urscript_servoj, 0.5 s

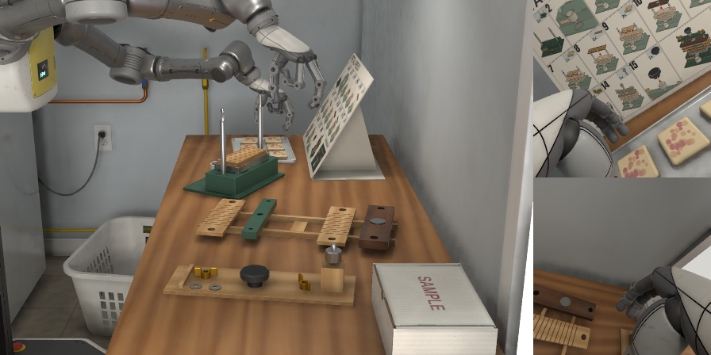R joints 91 69 -86 111 63 -81 97, 703 -297 301, 0 0 -100, 86 -51 0, 66, tips 12 10 134, 26 92 136, 7 92 135, -11 44 71. L joints 23 55 -26 101 37 -66 40, 665 436 61, 0 0 -100, -100 -9 0, 57, tips 13 -14 134, 25 -88 135, 6 -88 135, -10 -43 71. Torso joints 730. Base. Camera 644 -1862 639, 0 95 -31, 100 0 0
servoj([1.5818, 1.1999, -1.5084, 1.9405, 1.0959, -1.4110, 1.6861]) # right
rq_move(93) # right
set_thumb([0.012, 0.010, 0.134]) # right
set_index([0.026, 0.092, 0.136]) # right
set_middle([0.007, 0.092, 0.135]) # right
set_ring([-0.011, 0.044, 0.071]) # right
servoj([0.4042, 0.9665, -0.4513, 1.7686, 0.6511, -1.1517, 0.6923]) # left
rq_move(114) # left
set_thumb([0.013, -0.014, 0.134]) # left
set_index([0.025, -0.088, 0.135]) # left
set_middle([0.006, -0.088, 0.135]) # left
set_ring([-0.010, -0.043, 0.071]) # left
set_torso([0.730])
set_base([0.000, 0.000, 0.0000])

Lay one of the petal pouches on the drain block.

servoj([1.5820, 1.1990, -1.5082, 1.9402, 1.0962, -1.4116, 1.6866]) # right
rq_move(92) # right
servoj([0.3815, 0.9281, -0.4726, 1.7068, 0.6156, -1.0784, 0.6639]) # left
rq_move(134) # left
set_thumb([0.013, -0.018, 0.134]) # left
set_index([0.025, -0.085, 0.135]) # left
set_middle([0.006, -0.085, 0.135]) # left
set_base([0.000, 0.000, 0.0006])
